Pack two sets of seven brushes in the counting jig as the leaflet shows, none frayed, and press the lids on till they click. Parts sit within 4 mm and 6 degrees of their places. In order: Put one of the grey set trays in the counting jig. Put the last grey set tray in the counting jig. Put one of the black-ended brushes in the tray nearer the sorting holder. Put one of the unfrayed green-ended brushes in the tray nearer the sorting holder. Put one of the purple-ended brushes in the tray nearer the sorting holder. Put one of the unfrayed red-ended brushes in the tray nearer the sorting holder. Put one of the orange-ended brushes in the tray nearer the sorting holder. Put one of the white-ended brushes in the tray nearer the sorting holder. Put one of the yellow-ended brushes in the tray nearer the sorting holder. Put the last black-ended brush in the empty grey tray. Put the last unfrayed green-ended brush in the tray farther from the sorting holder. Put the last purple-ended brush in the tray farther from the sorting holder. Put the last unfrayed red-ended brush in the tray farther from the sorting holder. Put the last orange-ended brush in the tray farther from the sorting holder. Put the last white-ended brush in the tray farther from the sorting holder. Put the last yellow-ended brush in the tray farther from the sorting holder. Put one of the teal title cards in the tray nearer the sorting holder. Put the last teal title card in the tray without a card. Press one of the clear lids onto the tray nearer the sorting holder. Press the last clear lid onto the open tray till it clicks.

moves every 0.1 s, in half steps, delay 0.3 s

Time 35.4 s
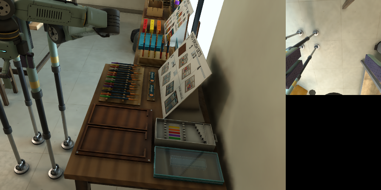C537 R406620415500600500493500400120e475584468

hold
B500499500
B500495500
B499490500
B499484501
B499480501
B499475501
B499471501
B498467501
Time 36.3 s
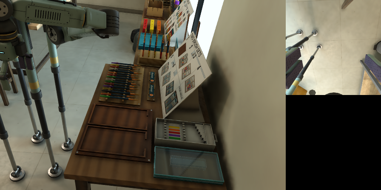C537 R406620411500600500493500400120e474584464

B498463501
B498461502
B498459502
B498457502
B498456501
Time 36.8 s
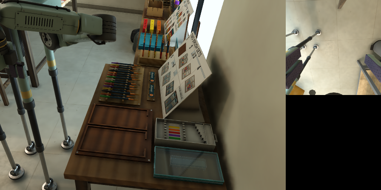C537 R404620396500600500493500400120e473584449

B498455502
B498455502
B498455502
B498456502
B498458502
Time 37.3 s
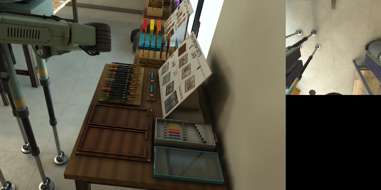C537 R402620374500600500494500400120e470584428

B498461501
B498464501
B498467501
B499470501
B499475501
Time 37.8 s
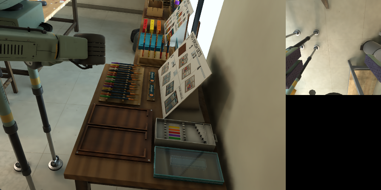C537 R401620352500600500495500400120e468584406

B499480501
B499485501
B500489500
hold
hold
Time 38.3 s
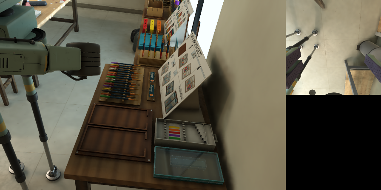C537 R400620338500600500495500400120e467584392

hold
hold
hold
R518506508500500500460
R540510519500500500460
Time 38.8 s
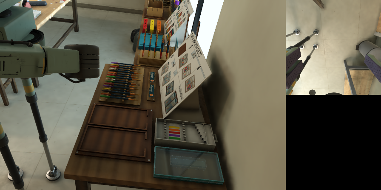C537 R400620335500600500495500400120e467584390

R567518529500500500460
R587524537500500500460
R599526543500500500460e560528582
R601526544500500500460e551506598
R602528546502500499460e544506601
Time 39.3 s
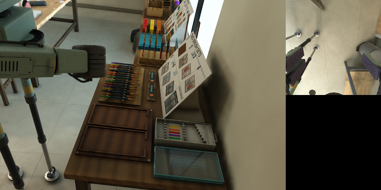C537 R407622338500600500495500400108e473587395

R599528545502500499460e537516595
R601528544502500499460e529506600
R601526544502500499460e522502599
R599524545502500499460e519514591
R601526544500500500467e509504595
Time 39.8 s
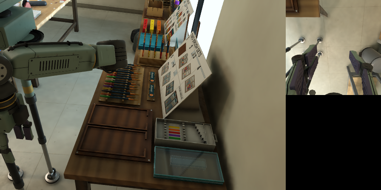C537 R433629350500600500495500400062e486592419

R600528542e505506588
R601526544e504518580
R599526543e505532567
R601528544e495512571
R601528544e489496565
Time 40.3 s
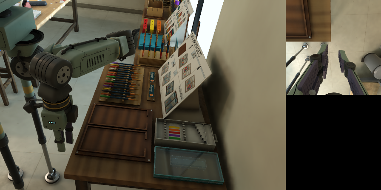C537 R459636361499600500495500400017e490594444

R602526546e488500558
R600526542
R600528542
R601528544
R602528546e496522529
